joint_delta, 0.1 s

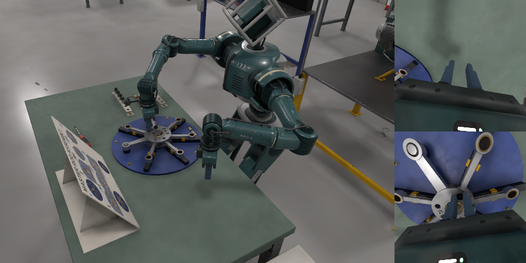R joints 100 2 -110 64 -72 77 64, 528 23 77, 1 0 -100, -9 -100 0, 15. L joints 91 79 -82 103 92 -99 -1, 406 429 140, 0 0 -100, 42 91 0, 28. Torso joints 402. Base. Camera 765 1191 955, -30 -74 -60, -94 34 4

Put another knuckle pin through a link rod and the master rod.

R500500500500500500500505 B500500500
